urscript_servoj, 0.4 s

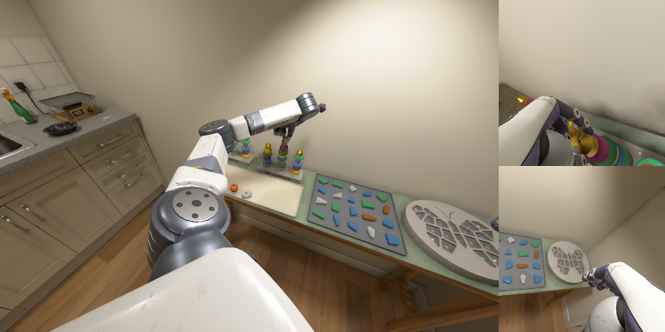R joints 117 15 -78 101 -98 101 -96, 477 31 424, 0 0 -100, 100 0 0, 96, tips 15 -12 123, 21 106 124, 4 106 125, -13 107 122, -28 104 102. L joints 67 67 -56 81 41 -105 91, 541 596 204, 0 0 -100, -2 -100 0, 7, tips 4 -31 124, 27 -61 126, 7 -45 69, -10 -42 62, -22 -40 56. Torso joints 686. Base. Head 63 40. Camera 89 76 608, 35 68 -64, 89 -46 0
servoj([2.0357, 0.2643, -1.3572, 1.7624, -1.7131, 1.7651, -1.6753]) # right
rq_move(0) # right
set_thumb([0.015, -0.012, 0.123]) # right
set_index([0.021, 0.106, 0.124]) # right
set_middle([0.004, 0.106, 0.125]) # right
set_ring([-0.013, 0.107, 0.122]) # right
set_little([-0.028, 0.104, 0.102]) # right
servoj([1.1762, 1.1663, -0.9787, 1.4158, 0.7242, -1.8281, 1.5829]) # left
rq_move(235) # left
set_thumb([0.004, -0.031, 0.124]) # left
set_index([0.027, -0.061, 0.126]) # left
set_middle([0.007, -0.045, 0.069]) # left
set_ring([-0.010, -0.042, 0.062]) # left
set_little([-0.022, -0.040, 0.056]) # left
set_torso([0.686])
set_base([0.000, 0.000, 0.0000])
set_head([1.0937, 0.6941])

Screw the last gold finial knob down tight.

servoj([1.1757, 1.1664, -0.9786, 1.4159, 0.7249, -1.8269, 1.5823]) # left
rq_move(237) # left
set_thumb([-0.002, -0.030, 0.125]) # left
set_index([0.033, -0.061, 0.126]) # left
set_little([-0.021, -0.041, 0.055]) # left
set_head([1.0924, 0.6933])
